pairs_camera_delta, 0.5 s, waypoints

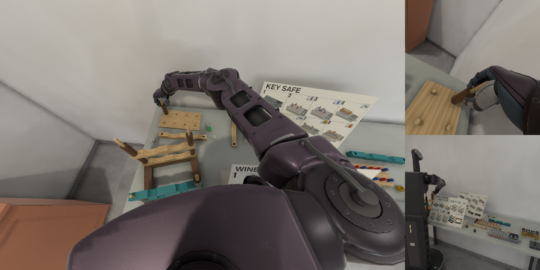R -207 -158 709, 0 45 89, -93 -32 16, 17, tips 13 25 104, 20 55 105, 5 54 104, -8 34 49, -18 33 44. Base. Camera 650, 0 -45 -89

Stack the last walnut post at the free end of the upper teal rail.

position x=-2 y=+1 z=-85 rotation rx=+0.1 ry=-4.3 rz=-8.2 grip=-15 thumb thumb_x=+1 thumb_y=+16 thumb_z=-6 index index_x=-1 index_y=-9 index_z=-3 middle middle_x=+0 middle_y=-8 middle_z=-3 ring ring_x=-1 ring_y=+2 ring_z=-2 little little_x=+0 little_y=+1 little_z=-1 | base forward=+0 left=+0 turn_left=+0.0
